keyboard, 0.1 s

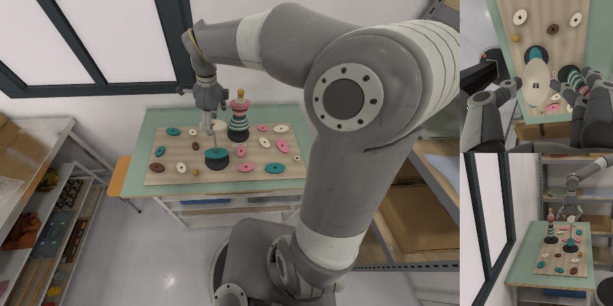R -68 490 470, 0 100 0, 14 0 99, 53, tips 0 -40 176, 30 94 176, 0 36 178, -30 94 176. Base. Camera 768, 0 83 56, 100 0 0

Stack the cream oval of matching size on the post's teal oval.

> f2 q3 x15
